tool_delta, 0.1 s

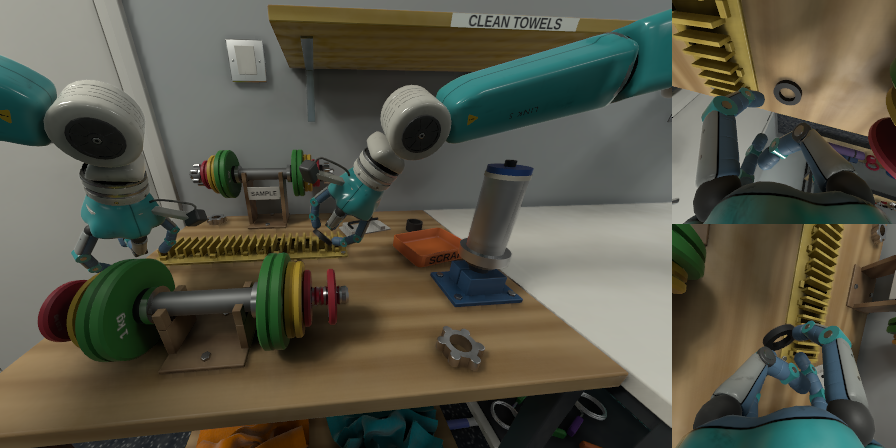R -15 172 356, -50 82 29, 41 -7 91, 0, tips 0 24 85, 21 0 122, 0 27 123, -21 0 122. L -321 193 309, -35 91 24, 74 42 -53, 2, tips 0 -23 85, 36 0 123, 0 -38 123, -36 0 123. Base. Head -14 24. Camera 252, 0 40 91, 100 0 0

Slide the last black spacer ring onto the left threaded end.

R472474474510504529500t500500501i493500497m500500500r507499497 L503501518503501499501i500500500m500500500r500500500 B500500500
